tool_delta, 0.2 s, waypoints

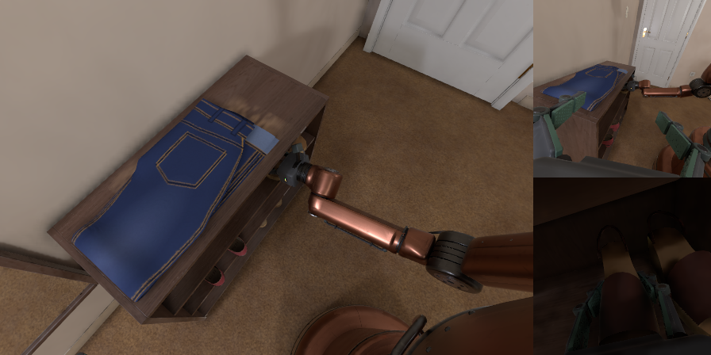R -31 770 488, -77 31 55, 58 0 81, 72. L -207 499 -81, 35 27 90, 91 11 -39, 138. Camera 1232, 0 89 46, 100 0 0

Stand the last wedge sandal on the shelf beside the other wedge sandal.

R501500500500500500522 L500500500
